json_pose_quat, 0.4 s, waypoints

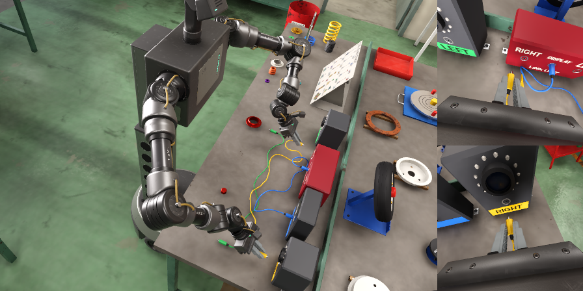R 571 -398 73, 72 1 -69, 1 -100 0, 13. L 551 210 97, 69 0 -73, 1 -100 1, 13. Base. Camera 517 -983 1255, -19 63 -75, 91 40 11
{"right": {"position": [0.571, -0.398, 0.073], "rotation": [0.005, -0.919, -0.005, -0.393], "gripper": 0.013}, "left": {"position": [0.551, 0.210, 0.097], "rotation": [0.003, 0.929, 0.005, 0.370], "gripper": 0.013}, "base": [0.000, 0.000, 0.000]}

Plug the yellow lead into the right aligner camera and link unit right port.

{"right": {"position": [0.589, -0.397, 0.070], "rotation": [0.003, -0.920, -0.006, -0.392], "gripper": 0.000}, "left": {"position": [0.582, 0.178, 0.071], "rotation": [-0.002, 0.922, 0.005, 0.388], "gripper": 0.000}}
